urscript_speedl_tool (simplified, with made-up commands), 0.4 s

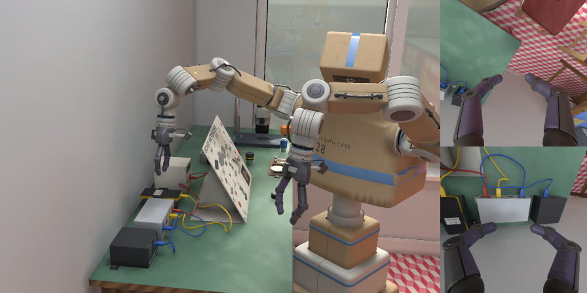R -179 584 1431, -8 98 -19, -14 -20 -97, 56, tips 0 -36 135, 0 36 136. L 176 554 1092, -16 98 -8, 43 0 -90, 40, tips 0 28 146, 0 -28 147. Base. Camera 785, 0 33 95, 100 -1 0

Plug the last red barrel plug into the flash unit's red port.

halt
